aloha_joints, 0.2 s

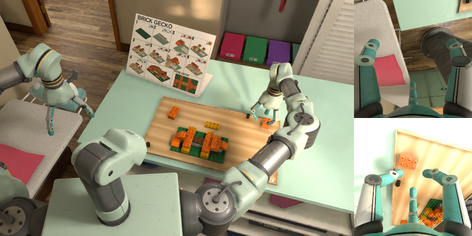R joints 92 58 -99 56 -116 102 3, 539 -547 71, -1 1 -100, -80 60 2, 49, tips 0 -32 146, 27 16 147, -28 17 147. L joints 108 45 -89 109 -116 122 -67, 451 217 235, 0 0 -100, 0 -100 0, 142, tips 0 82 147, 71 -41 147, -71 -41 147. Torso joints 370. Base. Camera -209 -106 970, 65 -6 -76, -7 -100 2
[1.891, 0.788, -1.558, 1.902, -2.017, 2.134, -1.170, 1.00, 0.000, 0.082, 0.147, 0.071, -0.041, 0.147, -0.071, -0.041, 0.147, 1.598, 1.005, -1.723, 0.975, -2.027, 1.781, 0.054, 0.34, 0.000, -0.032, 0.146, 0.027, 0.016, 0.147, -0.028, 0.017, 0.147, 0.370, 0.000, 0.000, 0.000]

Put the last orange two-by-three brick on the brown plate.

[1.891, 0.789, -1.557, 1.904, -2.016, 2.135, -1.169, 1.00, 0.000, 0.082, 0.147, 0.071, -0.041, 0.147, -0.071, -0.041, 0.147, 1.560, 0.917, -1.735, 0.720, -1.978, 1.746, -0.283, 0.33, 0.000, -0.031, 0.146, 0.028, 0.016, 0.147, -0.028, 0.016, 0.147, 0.370, 0.000, 0.000, 0.000]
